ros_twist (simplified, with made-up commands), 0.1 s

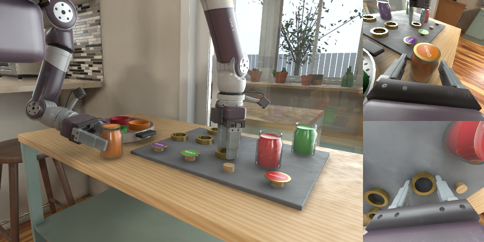R 514 -329 28, 0 1 -100, -73 -68 0, 57. L 362 -52 47, 30 -90 -31, -95 -32 1, 79. Base. Camera -83 -546 245, 83 51 -22, 52 -85 2

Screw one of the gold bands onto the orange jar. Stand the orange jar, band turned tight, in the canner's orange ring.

right_twist: {linear: {x: -0.002, y: 0.004, z: 0.001}, angular: {x: -0.03, y: -0.02, z: 0.00}}
right_gripper: {position: 0.023}
left_twist: {linear: {x: 0.002, y: -0.005, z: 0.001}, angular: {x: 0.00, y: 0.01, z: 0.03}}
left_gripper: {position: 0.039}
cmd_vel: {linear: {x: 0.000, y: 0.000}, angular: {z: 0.00}}
